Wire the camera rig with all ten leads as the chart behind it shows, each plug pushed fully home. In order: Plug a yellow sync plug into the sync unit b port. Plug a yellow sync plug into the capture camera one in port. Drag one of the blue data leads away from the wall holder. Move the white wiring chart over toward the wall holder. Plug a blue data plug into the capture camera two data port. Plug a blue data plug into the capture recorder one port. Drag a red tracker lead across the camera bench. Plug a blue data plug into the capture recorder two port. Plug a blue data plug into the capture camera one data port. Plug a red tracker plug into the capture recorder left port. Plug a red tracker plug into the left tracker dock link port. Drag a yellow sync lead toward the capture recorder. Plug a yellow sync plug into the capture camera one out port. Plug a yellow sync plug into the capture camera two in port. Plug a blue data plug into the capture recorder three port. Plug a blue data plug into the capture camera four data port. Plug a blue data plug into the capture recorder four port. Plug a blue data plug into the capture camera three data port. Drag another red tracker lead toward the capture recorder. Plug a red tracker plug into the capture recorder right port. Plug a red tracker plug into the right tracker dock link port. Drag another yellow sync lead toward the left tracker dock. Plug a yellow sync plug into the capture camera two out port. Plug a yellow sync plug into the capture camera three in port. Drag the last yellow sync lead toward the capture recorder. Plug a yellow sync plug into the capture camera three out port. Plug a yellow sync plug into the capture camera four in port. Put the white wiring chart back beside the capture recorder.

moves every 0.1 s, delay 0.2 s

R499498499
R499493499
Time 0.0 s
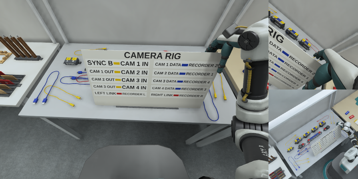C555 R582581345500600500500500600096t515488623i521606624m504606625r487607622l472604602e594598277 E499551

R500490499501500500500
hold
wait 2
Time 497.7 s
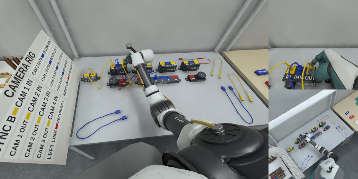C553 R489634412437577505510501599000t517538624i521558626m507545563r490543556l478542551e535614308 E471550

R499507500499487499500
R499506499499492500500
hold
R499506497499499499500t501518493
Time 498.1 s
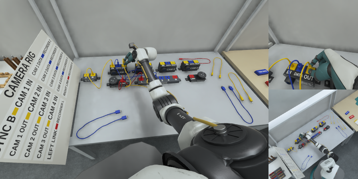C553 R489635412437578494492501600000t517538624i521558626m507545563r490543556l478542551e537610312 E471550

hold
R499506498
hold
hold
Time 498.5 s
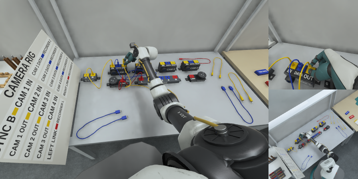C553 R489635412437578493490501600000t517538624i521558626m507545563r490543556l478542551e537609313 E471550

R499502498t501509497i499489496
R499499499499500498500t499500500i500499500
R498494499500500491500t500498500i500502500
R495490499502500483500t500496500i500504500
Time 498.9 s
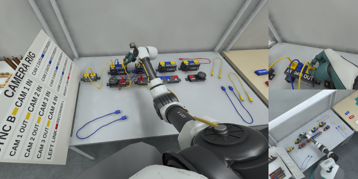C553 R489634412437578493490502600000t517537624i521558626m507545563r490543556l478542551e537609313 E471550

R493486498504499478500t500493500i499508500m500499503r500499502l500499501
R493485497504499476500t499492500i497506500m500499507r500500504l501498505
R493486497504500476500t499495500i497503499m500498507r500499504l500499504
R494487498504500477500t499499500i497500499m500500506r500498506l501498504
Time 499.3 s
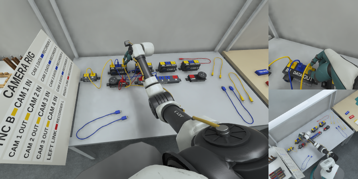C553 R488632411455589494490501600008t516531624i520564626m507544565r490542557l478541551e528607313 E471550

R496492498503500485500i497500499m500500505l500499504
Rr500500503l501499504
R500498499r500500502l500500502
Rr500500502l500500502
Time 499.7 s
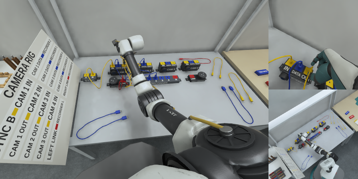C553 R488629411479598498490500600011t515528624i516565625m507543573r490541563l478539557e520605313 E471550

Rl500500501
R498498499t500505500i500496500
R497498499
R497498499t500505500i500496500
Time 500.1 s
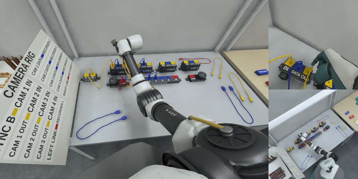C553 R488629411479598498491500600011t515528624i515565625m507543574r490541566l478539560e519605313 E471550

Rt500505500i500496500
Ri500496500
R499498498t500505500i501496500
Rt500505500i501496500
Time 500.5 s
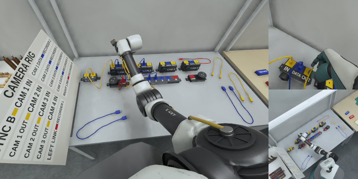C553 R487629412479598498491500600002t515535625i516560625m507543574r490541566l478539560e519605313 E471550

Rt499500499i500496500
R500499499i500496500
R502499499t501508498i501494498
R503501498t501514496i501491496m500500497r500500497l501500497
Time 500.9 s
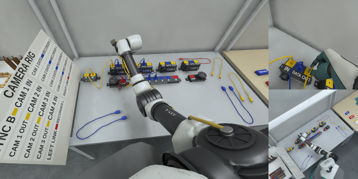C553 R487629411479598498491500600000t515537624i516556626m507543574r490541566l478539560e519605313 E471550

R502504497t501512497i501493497
R501508498m500500497r500500497
R500512498t501511497i502490497m500500497r500500497l501501497
R500515498499500499500t501513496i502488496m500500497
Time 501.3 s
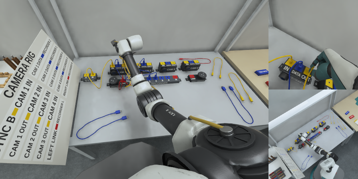C553 R487629411479598499490499600000t515540624i516556625m507543571r490541563l479539557e519605313 E471550

R500518497t501514495i502486495m500500497r500500497l500501498
R500519497t501516494i502484494m500500497r500501497l500500498
R501519497t501517493i503483492m500500497l500500498
R501519497t501517493i503482492m500500497r500501497l500501498
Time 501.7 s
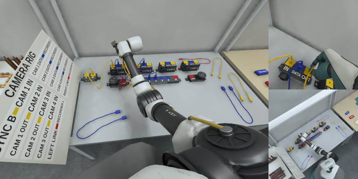C553 R487630413479598500491498600000t516541624i516556625m507543568r490541560l479540554e519606314 E471550

Rm500500497
Rm500501498r499501498l500501499
hold
R501518495
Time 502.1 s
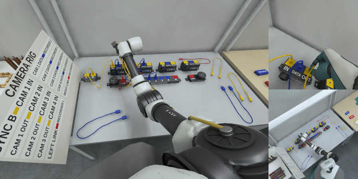C552 R487630413478598500491497600000t516541624i516556625m507544564r490542557l478541552e519606314 E471550

R502518493
hold
hold
hold
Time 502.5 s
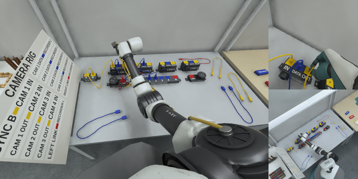C553 R487631412478598500490498600000t517541624i516556625m507545563r490542556l478541551e520607313 E471550

hold
R501506498t500515494i503485494r500500501
R499499499t499504498i501495498m499501503r500499502l501499503
R499498500t499491500i500506500m499499509r500499505l501498507
R499498499t498487501i498510501m500500507r500498508l500499505
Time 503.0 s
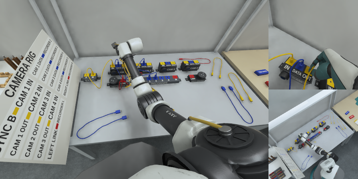C553 R487631412479598499490499600000t517541624i516556625m507545563r490542557l478541551e520606313 E471550

Rt499487501i498511501m500500503
Ri499506500m500500502r500499504l500500502
Rt500498500i500501500m500500502l501499502
Rt500501500m500500502l501500501
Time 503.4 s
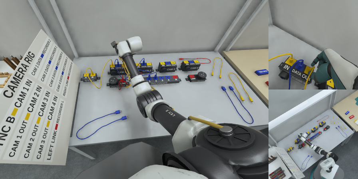C553 R487631411479598498491500600011t515529624i515565626m506544571r490540564l478540557e519606312 E471550

R501497499t500501500m500500502l501500501
R509492499l500500501
R518483498m500499501
R525470495501500499500
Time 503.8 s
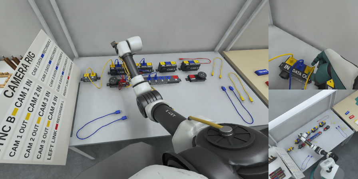C553 R488630411479598498490500600013t515527625i515566626m506544574r490540566l479539559e520606313 E471550

R527460490501499498500
R531460477503497493500
R536468464505495487500
R539479454507493483500
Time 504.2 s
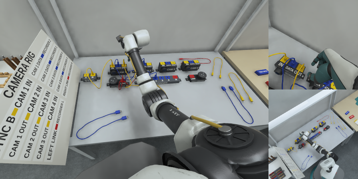C553 R499618407483598500489498599013t515527625i515566626m506543574r490540566l478539560e527607314 E471550

R542486450507492480500
R542493449507490480500
R543498449507489479500
R543503449507487479500
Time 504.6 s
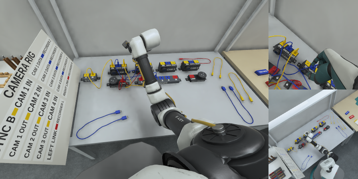C553 R515612390506599509478493597013t515527625i515566626m506543574r490540566l478539560e538616304 E471550

R542508450506487479500
R539519452506485479500
R536530456506485479500
R531537461505485481500
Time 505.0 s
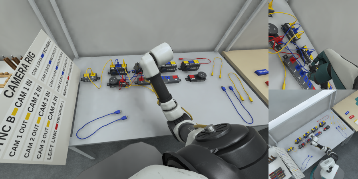C553 R532615372530593521460492591013t515527625i515566626m506543574r490540566l478539560e559622289 E471550

R526536466504486484500
R520529474503488488500
R515521481502491491500
R507511489501495495500
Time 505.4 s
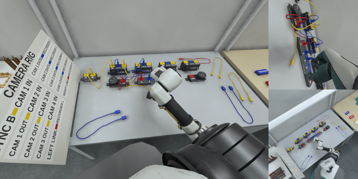C553 R543628359545583533443498582013t515527625i515566626m506543574r490540566l478539560e582618269 E471550

hold
hold
hold
R499500500
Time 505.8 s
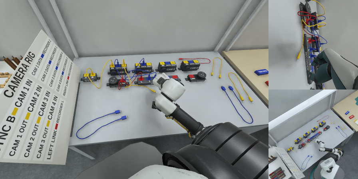C553 R545631357547581536439500579013t515527625i515566626m506543574r490540566l478539560e587615264 E471550

hold
R499499500
hold
R498499500500501501500
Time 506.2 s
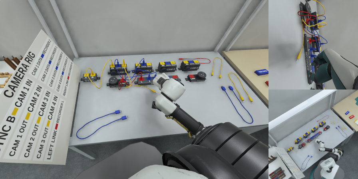C553 R545631357547581536439500579013t515527625i515566626m506543574r490540566l478539560e588615265 E471550

R497501502499506504500
R495502504499512509500
R494503506499517512500
R494504506499518512500
R495504505498518512500
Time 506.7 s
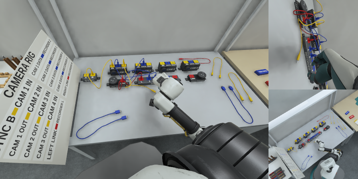C553 R544633358543586529450495587013t515527625i515566626m506543574r490540566l478539560e582619265 E471550

R495504505498517512500
R495503505499517512500
R495504505499517512500
R495504505499517512500
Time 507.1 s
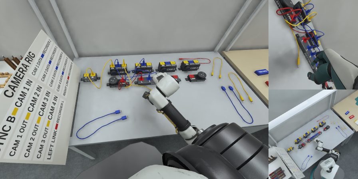C553 R542635360534592518473491596013t515527625i515566626m506543574r490540566l478539560e573624267 E471550

R496504505498517512500
R496504505498517512500
R496504505498517512500
R495504505499517512500
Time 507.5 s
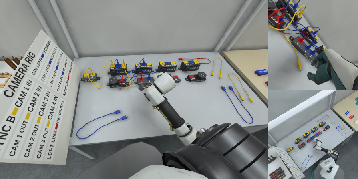C553 R540637361521597510497490599013t515527625i515566626m506543574r490540566l478539560e569625270 E471550

R495504504499518512500
R495504504499518512500
R496504504499517513500
R496504504499517513500
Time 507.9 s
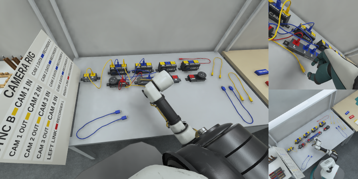C553 R538639363507600505521493597013t515527625i515566626m506543574r490540566l478539560e564626272 E471550

R497504504498516512500
R497502502499511507500
R498500501
R499499499500501500500
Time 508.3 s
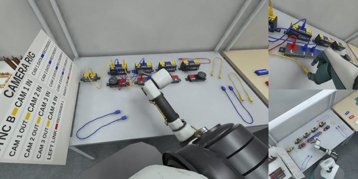C553 R537641365493600504541500591013t515527625i515566626m506543574r490540566l478539560e563626275 E471550

hold
hold
R498508501500505500500
R496517503500510500500
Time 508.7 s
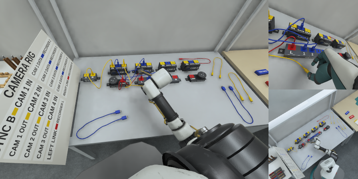C553 R537642365493600504542500591013t515527625i515566626m506543574r490540566l478539560e563626275 E471550

R495521502500509500500
R497517501
R499513499
R500509499
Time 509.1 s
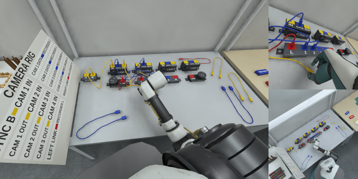C553 R536648366493600504550500586013t515527625i515566626m506543574r490540566l478539560e557629273 E471550

R500505499
hold
hold
Ri500501500
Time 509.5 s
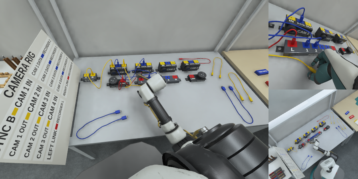C553 R536651366493600504550500586013t515527625i515566626m506543574r490540566l478539560e556629272 E471550

hold
Rt500506500i500495500
hold
Rt500505500i500494500
R499499499t500505500i501494500
Rt500505500i501494500
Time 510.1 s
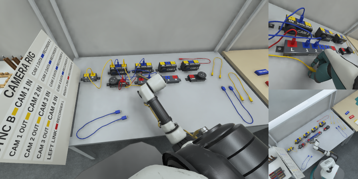C553 R536651366493600504550500587005t515533625i515561626m506543574r490540566l478539560e556629272 E471550

Rt500505500i501493500
Rt500503499i500495499
Rt500506498i501492497m500500498r500501498l501500498
Ri501493497m500500497r500500497
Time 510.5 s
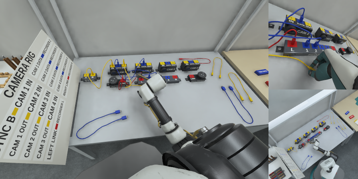C553 R536651366493600504550500587000t515535625i516558627m506543574r490540566l478539560e556629272 E471550

Rm500500497r500500497l501500497
Rt501506498i501494498m500500497r500500497
Rm500500497r500500497l500500498
hold
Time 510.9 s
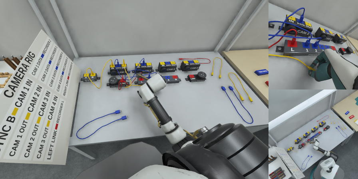C553 R536651366493600504550500587000t515535625i516557626m506543571r490540562l479539557e556629272 E471550

Rm500500497r500501498l500501498
hold
hold
R500498499500496500500
R501496498500489500500
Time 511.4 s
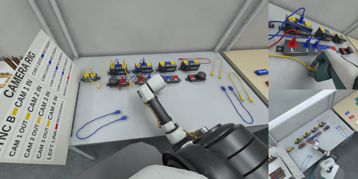C553 R536651366493600504550500587000t515535625i516557626m507544567r490541560l479540554e556629272 E471550

R502496497500482500500m500501499r500501499
R503496497500479500500
R503497497500479500500
R503498497500479500500
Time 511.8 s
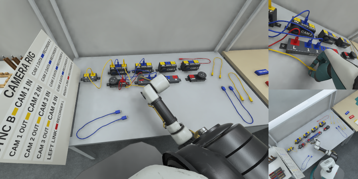C553 R536651365492600503532500595001t515535625i516557626m507544566r490541559l479540554e566626271 E471550

R502498496500479500500
R502498497500478500500
R502498497500479501500
R503499497500479501500
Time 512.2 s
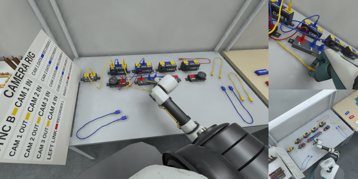C553 R537651364492600500505500600001t515535625i516557626m507545566r490541559l479540554e581619271 E471550

R503499497500479500500
R502498497500479500500
R502498497500479500500
R502498497500479501500
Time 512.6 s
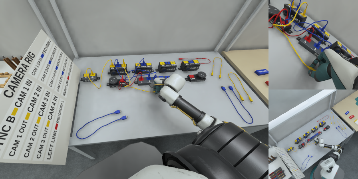C553 R539651363492600498477500597001t515535625i516557626m507545566r490541559l479540554e595606274 E471550

R502498498500479500500
R502498498500479500500
R502499497500479500500
R502499497500479501500
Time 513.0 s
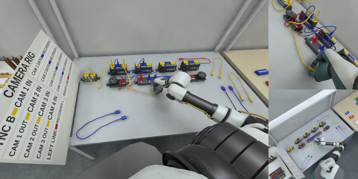C553 R540651362493600496451500587001t515535625i516557626m507545566r490541559l479540554e604592279 E471550

R502499497500479500500
R502498498500479500500
R501499497503483497500
R499500496509490492500
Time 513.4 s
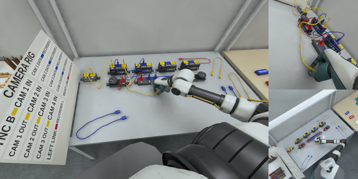C553 R541651361494600494429500570001t515535625i516557626m507545566r490541559l479540554e607582285 E471550

R497501495514496488500
R495500495517499487500
R496499495518500486500
R496499495518501486500
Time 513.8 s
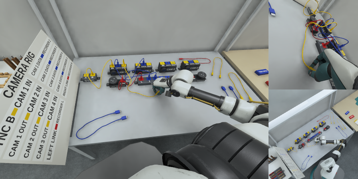C553 R541651360508599509422500563001t515535625i516557626m507545566r490541559l479540554e606588280 E471550

R497500496517501486500
R496501497517500486500
R496501497517500485500
R496501496518500485500
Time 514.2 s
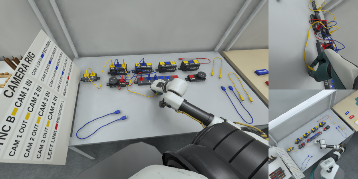C553 R541651360525592531423500564001t515535625i516557626m507545566r490541559l479540554e596607267 E471550

R497502496518500486500
R497503497518500486500
R498503497518500486500
R498503498517500485500
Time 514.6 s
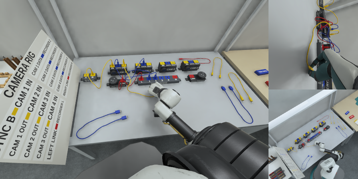C553 R540651359541576550423500564001t515535624i516557626m507545566r490541559l479540554e579622253 E471550

R498503498514500488500
hold
hold
hold
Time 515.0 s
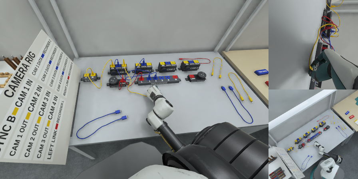C553 R540652359552559562423500564001t515535624i516557626m507545566r490541559l479540554e568627244 E471550

hold
hold
hold
Rt502510497i502491497
